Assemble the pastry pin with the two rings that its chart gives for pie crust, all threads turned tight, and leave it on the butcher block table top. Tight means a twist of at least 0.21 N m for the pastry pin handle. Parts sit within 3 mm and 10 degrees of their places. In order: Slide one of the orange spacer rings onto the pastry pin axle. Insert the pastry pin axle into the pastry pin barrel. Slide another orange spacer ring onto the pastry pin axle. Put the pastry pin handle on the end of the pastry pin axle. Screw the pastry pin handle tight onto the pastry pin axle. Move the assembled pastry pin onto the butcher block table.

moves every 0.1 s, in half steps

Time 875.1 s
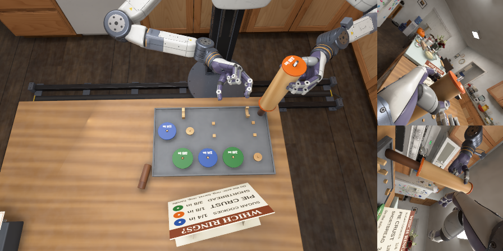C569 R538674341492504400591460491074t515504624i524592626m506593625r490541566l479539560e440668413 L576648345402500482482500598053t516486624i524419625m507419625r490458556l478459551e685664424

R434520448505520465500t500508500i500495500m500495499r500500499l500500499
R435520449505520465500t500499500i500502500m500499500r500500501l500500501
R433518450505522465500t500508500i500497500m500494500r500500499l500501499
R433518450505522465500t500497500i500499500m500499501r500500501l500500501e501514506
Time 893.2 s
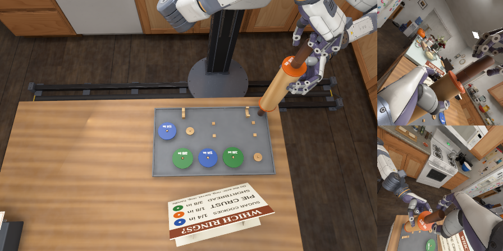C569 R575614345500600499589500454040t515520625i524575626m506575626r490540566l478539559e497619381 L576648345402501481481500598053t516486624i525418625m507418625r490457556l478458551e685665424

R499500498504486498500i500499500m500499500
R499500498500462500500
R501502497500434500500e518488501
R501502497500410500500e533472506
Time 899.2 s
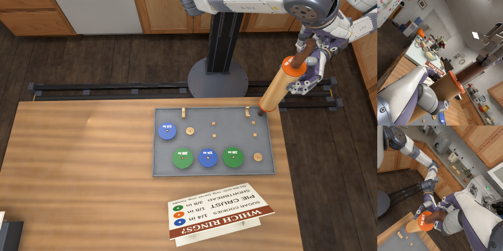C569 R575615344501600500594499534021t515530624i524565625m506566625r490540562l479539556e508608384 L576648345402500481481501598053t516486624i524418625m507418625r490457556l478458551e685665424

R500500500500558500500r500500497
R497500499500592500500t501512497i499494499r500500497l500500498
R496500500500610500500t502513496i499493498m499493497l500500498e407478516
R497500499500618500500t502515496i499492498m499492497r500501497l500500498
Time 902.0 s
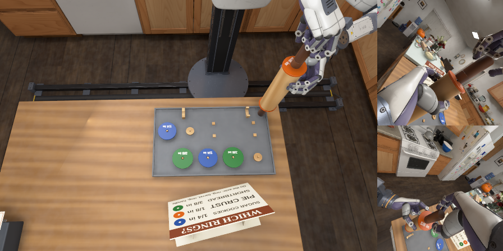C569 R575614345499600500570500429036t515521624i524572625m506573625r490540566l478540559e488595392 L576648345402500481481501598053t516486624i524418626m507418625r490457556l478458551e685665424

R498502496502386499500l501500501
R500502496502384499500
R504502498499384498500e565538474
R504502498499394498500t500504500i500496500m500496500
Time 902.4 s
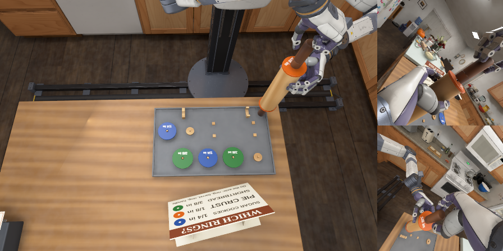C569 R575614344500600500600500501035t515522624i524572625m506572625r490540566l479540559e494607385 L576648345402500481481501598053t516486624i524418626m507418625r490457556l478458551e685665424

R502500499499414498500
R500502500500440500500i500496500m500496500
R500502500500470500500t500503500i500496500m500496500
Rt500503500i500496500m500496500
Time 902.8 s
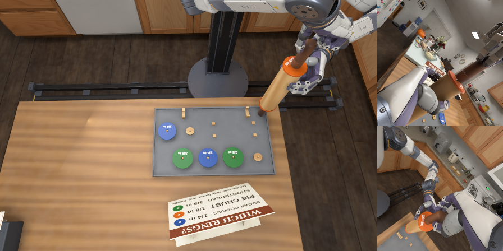C569 R575615345501600500593499536026t515526624i524566625m506567625r490540566l479540559e508608384 L577648345402500481481501598053t516486624i524418626m507418625r490457556l478458551e685665424

Ri500496500m501496500
Rt500503500i500496500m501501500
Rt500499500i499500500m501500500
Rt500506499i499498499m500497499r500500499l500500499
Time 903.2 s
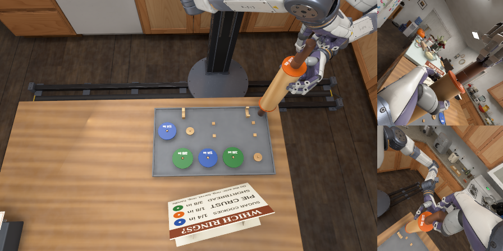C569 R575615345501600500594499535024t515527624i524565626m507567625r490540566l479540559e508608384 L576648345402500481481501598053t516486624i524418626m507418625r490457556l478458551e685665424

Rt501512497i499495498m499493498r500500497l500500497
Rt501511497m499494498
Rt501510497i499494498m499494498r500500497
R499500498501524502500i499494499m500494498r500500497l501501498
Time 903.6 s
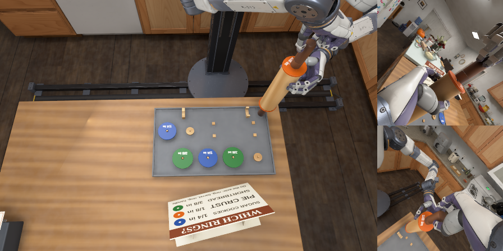C569 R575615345500600500594500535021t515529624i524564625m506566625r490540563l479540556e508608384 L576648345402500481481501598053t516486624i524418626m507418625r490457556l478458551e685665424

R499500498501562502500r500500497l501501498e426498499
R499500498500596500500t501510498i499495499r500500497l501501498
R496500500499612498500t501512497i499494498m500493498r500500497l500500498
R498500501499620498500t501513496i499493498m500492497l500500498e427458529
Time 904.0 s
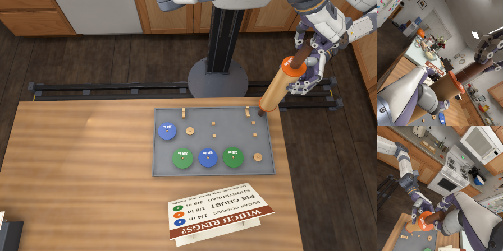C569 R575615345500600500595500470020t515529624i524563625m506565625r490540560l479541554e492606385 L576648345402500481481501598053t516486624i524418626m507418625r490457556l478458551e685665424

R502500499500622500500t501515496r500501497l500500498
R504500498500622500500l500500498
R504500498500620500500l500501498e523424543
R501500497500620500500i498493498r499501499 Lt500460488
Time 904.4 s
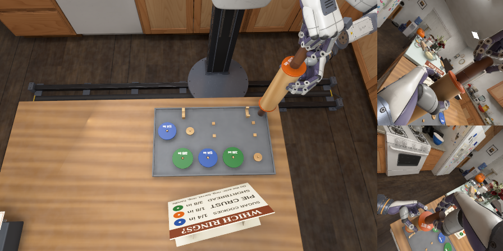C569 R575615345500600501542501409020t515529624i524563625m507565625r490541557l479541551e489593393 L576648345402500482482501598053t516486624i524418626m507418625r490457556l478458551e685665424

R499500498500620500500
R499500498500620500500e597450535
R501502497501620502500t502515496r500501499
R501500497501616502500t501510497i499495498m499494498
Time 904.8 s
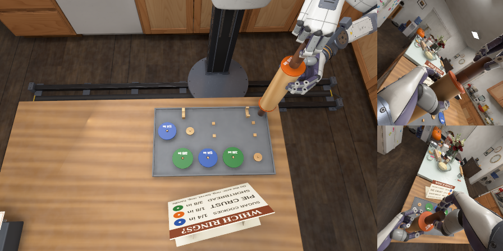C569 R575615345501600501460501408020t515529624i524563625m507565625r490542556l478542551e506583400 L576648345402500482482501598053t515486624i524418626m507418625r490457556l478458551e685665424

R502500499499608503500t501509498i499495499
R500500500499584503500t500505499i500498499m500497499
R500500500500550500500t500501500i500501500m501500500r500499500e560510509
R497500499500522500500t500498500i500502500m501503500
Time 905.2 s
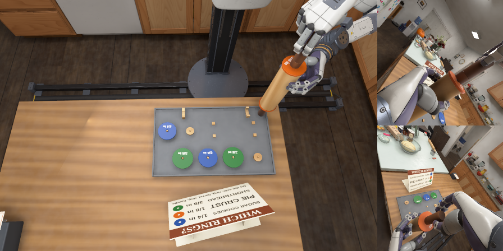C569 R575615344501600500421501439023t515527624i524564625m507566625r490542556l478542551e525585402 L576648345402500482482500598053t515486624i524419626m507418625r490457556l478458551e685665424

Rt500496500i500504500m500505500
R499500498500486500500t500494500i500508500m500507500r500499502l500499502
R501502497500458500500t499494500i500507500m499505500r500501505l500499503
R501500497500428500500t500497500r500500505l500498506
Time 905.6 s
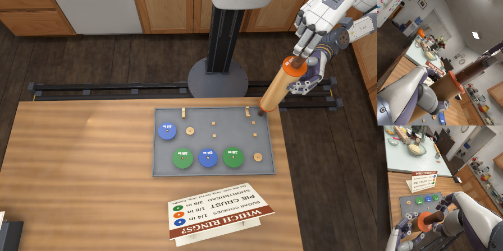C569 R575615344500600500432500427036t515521624i524572625m507572625r490541559l478541553e522584402 L577648345402500481481500598053t515486624i524419626m507418625r490457556l478458551e685665424

R497500499500402500500r500500503e394486486
R497500499500390500500r500500502l500500503
R498500501500386500500r500500502l500500502
R502502499502386499500e399538472
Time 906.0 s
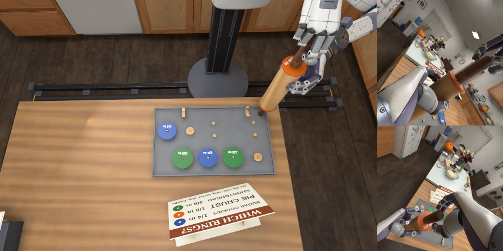C569 R575614345500600500500500400037t515521624i524572625m506573625r490541563l478540557e501584398 L576648345402500481481500598053t515486624i524419626m507418625r490457556l478458551e685665424

R501502497502384499500r500500502
R501502497501384497500r500500502l501500501
R499500498501386497500r500500502l501500501e456568462
R498502496499386498500
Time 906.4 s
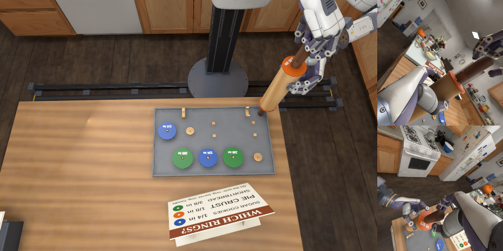C569 R575614345499600500572501430037t515521624i524572625m506573625r490541565l479540559e488596391 L576648345402500481481500598053t515486624i524419626m507418625r490457556l478458551e685665424

R501500497499386498500r500499501l500500501
R503502497502386499500r500499501
R503502497502386499500t500501500m500499500e572536476 L502506499
R501504497502396499500t500505500i500496500m500496500
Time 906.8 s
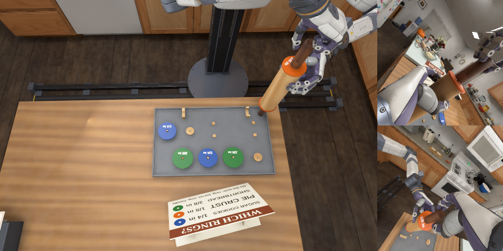C569 R575614344500600500600500502036t515521624i524572625m506572625r490540566l478539559e495607385 L576648345402500481481500598053t515486624i524419626m507418625r490457556l478458551e685665424

R502502499499414498500
R501502502500442500500t500505500i500496500m500496500
R500500500t500504500i500496500m500496500
R499500498t500504500i500496500m500496500
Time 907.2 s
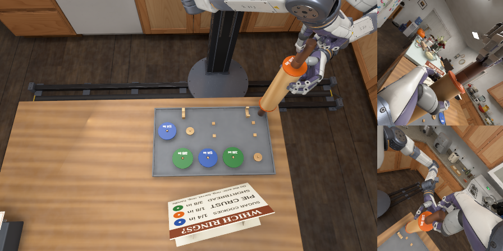C569 R575614345500600500594500535025t515527624i524567625m506567625r490540566l478539560e508607384 L577648345402500481481500598053t515486624i524419626m507418625r490457556l478458551e685665424

R497500499498500501500t500504500i500496500m500495500
R499502498t500501500i500496500m500501500
Rt500504499i499499500m500498499
Rt501511497i499497499m500496498r500501498l500500498
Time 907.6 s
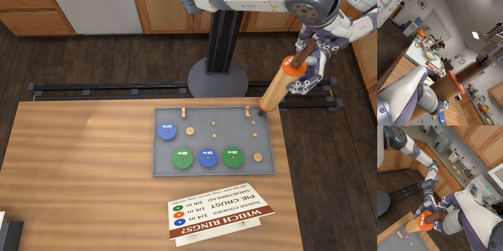C569 R575615345500600500594500535023t515528624i524565626m506567625r490540566l478539559e508607384 L576648345402500481481501598053t515486624i524419626m507418625r490457556l478458551e685665424

Rt501515495i499495498m500493497r500500497l501500497
Rt501511497m500494498
R499502498500510500500t501511497i499494498m500493498r500500497l501501497
R499500498500544500500r500500497
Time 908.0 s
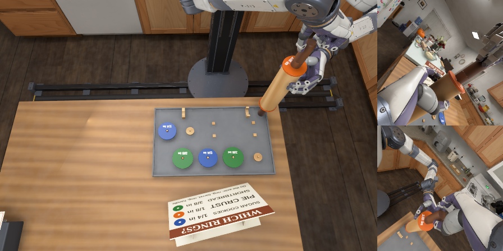C569 R575615345500600500595500531021t515530624i524565625m506566625r490540562l479540556e507607384 L577648345402500481481500598053t515486624i524419626m507418625r490457556l478458551e685665424

R499500498500580500500l500500498e409496502
R497500499500604500500t501513497i499493499m500493498r500500497l500500498
R497500499502616499500t501514496i499493498m500492497l500500498
R500500500501620497500t501516495i499492498m499491497r500501497l500501498e444448532
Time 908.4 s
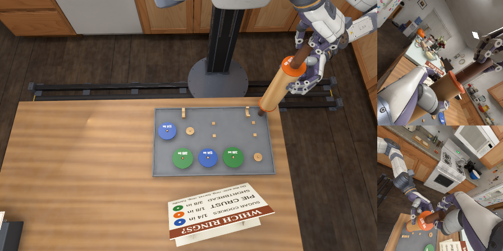C569 R575615345499600501591501460020t515530624i524565625m507566625r490540559l479540553e490604386 L576648345402500481481501598053t515486624i524418626m507418625r490457556l478458551e685665424

R504500498499622498500l500501498
R502500499500620500500e505424543
R501500497500620500500m500492497r499501498l500501498
R501500497500620500500e566432542
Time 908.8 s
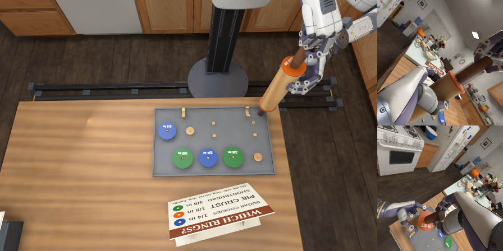C569 R575615345500600501532501405020t515530624i524565625m506565625r490541557l478542551e490590394 L576648345402500481481501598053t515486624i524418626m507418626r490457556l478458551e685665424

R501502497500620500500
R501500497500620500500r500502499
R501500497500618500500
R501500497501612502500e617508509
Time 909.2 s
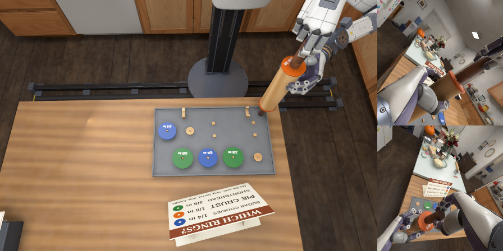C569 R575615345501600500452501412020t515530624i524564625m506565625r490543556l478542551e509583400 L576648345402500482482501598053t515486624i524418626m507418626r490457556l478458551e685665424

R501500497501600502500t501511497i499495499m500495498
R501500497499568503500t500503500i500499500m500498500r500499500
R500500500499536503500t500499500i500501500m500501500
Rt500497500i500504500m500504500
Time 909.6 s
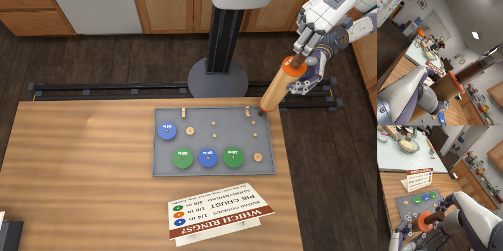C569 R575614345500600500420500440023t515527625i524565625m506566625r490542556l478542551e526586401 L576648345402500481481501598053t515486624i524418626m507418625r490457556l478458551e685665424

R497500499500498500500t500495500i500506500m500506500r500500501l500500501
R499500498500470500500t500494499i500507500m500506500r500499504l500500503e465486500
R501500497502442499500t500494499i500504500l500499503
R499500498502414499500t500497500r500498507l501498505
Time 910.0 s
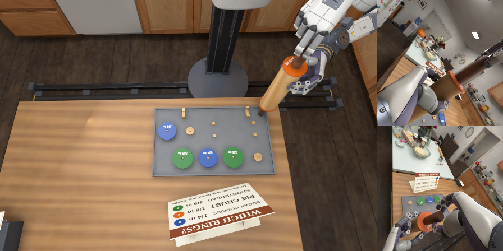C569 R575614344500600500438500421036t515521624i524572625m506572625r490541559l478541553e520584400 L577648345402500481481501598053t515486624i524418626m507418625r490457556l478458551e685665424

R497502499500398500500t500500501r500499505l500499503e389496484
R497502499499388498500r500500504l501497504
R500502500499386498500t500501500r500500502l501498503e392528476
R502500499501384497500r500500502l501499503
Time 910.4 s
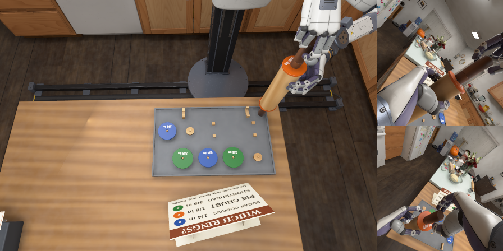C569 R575615345500600500510500401036t515521625i524572625m506572625r490540564l479538558e498586397 L576648345402500481481501598053t515486624i524418626m507418625r490457556l478458551e685665424

R502500499500384500500r500500502
R501500497500386500500e446564466
R501502497501386497500
R500500496501386497500
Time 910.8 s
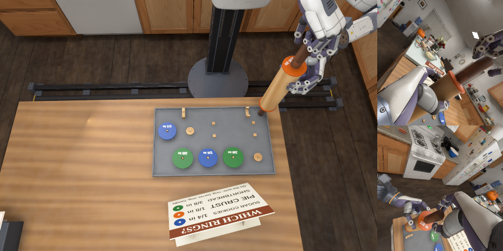C569 R575614345500600500578500438036t515521624i524572625m506572625r490541566l479539559e488598390 L577648345402500481481501598053t515486624i524418626m507418625r490457556l478458551e685665424

R500502496502386499500
R501502497500386500500e556540474
R502502499500390500500t500505500i500496500m500495500
R502500499499404498500
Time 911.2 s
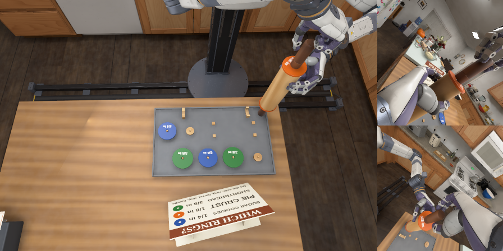C569 R575614345500600500599500510032t515523624i524570625m506570625r490541566l479539559e497607384 L577648345402500481481500598053t515486624i524418626m507418625r490457556l478458551e685665424

R502502499500426500500i500496500
R499502498500458500500t500504500i500496500m500495500
R500502500t500504500i500496500m500495500
Rt500504500i500496500m500498500 Lt502460488i499520497
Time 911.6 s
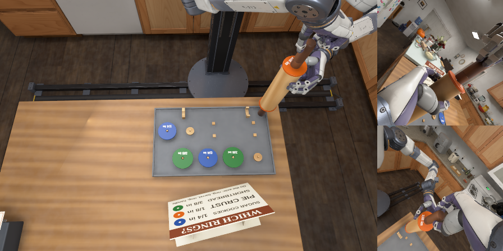C569 R575614345501600500593499536023t515528624i524566625m506565626r490541566l479539559e508608384 L577648345402500481481500598053t515486624i524418626m507418625r490457556l478458551e685665424

Rt500501500i500495500m500501500
Rt500503499i499499500m500498499
R501502497t501509498i499497499m500494498r500500498l500501499
Rt501510497i499497498r500500497l500500497
